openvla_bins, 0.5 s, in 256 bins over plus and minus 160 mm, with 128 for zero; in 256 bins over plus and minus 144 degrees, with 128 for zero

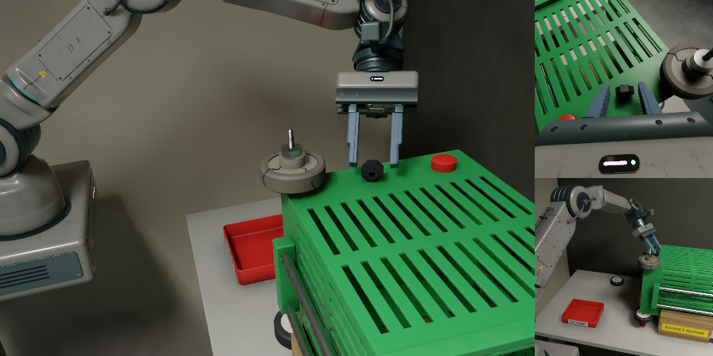R 145 -28 713, -10 96 -28, -97 -4 23, 44. Base. Camera 691, -7 -88 -47

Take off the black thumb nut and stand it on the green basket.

129 133 133 128 128 128 101 128 128 128
